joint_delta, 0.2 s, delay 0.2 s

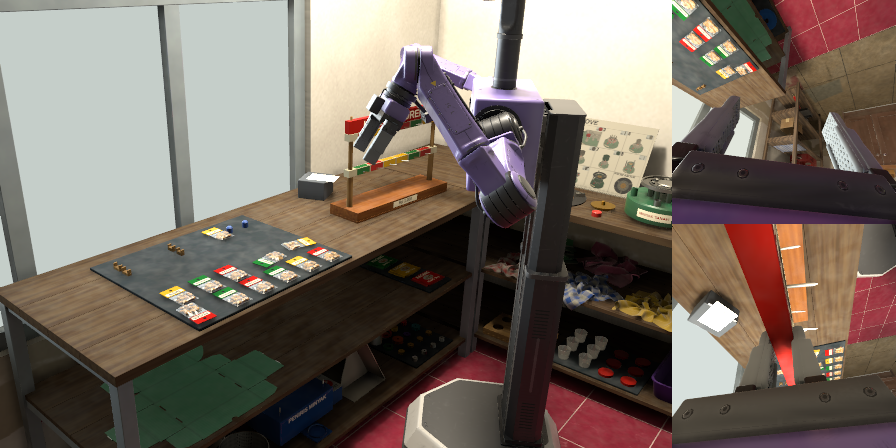R joints 126 103 73 87 56 126 69, 383 -595 1114, 19 28 -94, -82 57 1, 21. L joints 155 106 72 132 -33 -150 104, 356 445 1245, 47 17 -87, -34 94 0, 94. Torso joints 826. Base. Camera 176 1798 1621, 16 -91 -37, -98 -18 1

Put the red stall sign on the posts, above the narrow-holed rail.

R500501499501501498501531 B500500500
